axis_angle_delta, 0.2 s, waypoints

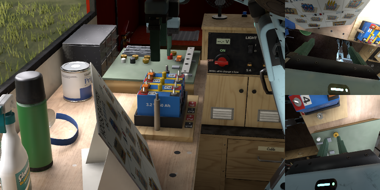R 436 -194 166, 0 1 -100, 100 1 0, 29. L 375 339 345, 0 0 -100, 0 -100 0, 110. Base. Camera 228 1389 669, 16 -91 -39, -99 -17 -2

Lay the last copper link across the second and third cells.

right position: -0.9 -6.3 -1.0; rotation: -0.81 0.56 0.16 0.9; gripper: 3.2
left position: 0.0 0.0 0.0; rotation: 0.35 -0.92 -0.19 0.2
base: 0.0 0.0 0.0
